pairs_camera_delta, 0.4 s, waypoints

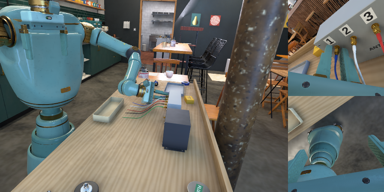R -309 -137 587, -5 94 35, -50 28 -82, 110. L 113 2 964, 95 21 22, -15 96 -25, 15. Base. Camera 1255, 5 -94 -35

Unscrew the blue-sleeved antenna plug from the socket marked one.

R: position x=+0 y=+0 z=+0 | L: position x=+0 y=+1 z=+0 rotation rx=+5.2 ry=+0.6 rz=-0.9 grip=-10 | base forward=+0 left=+0 turn_left=+0.0
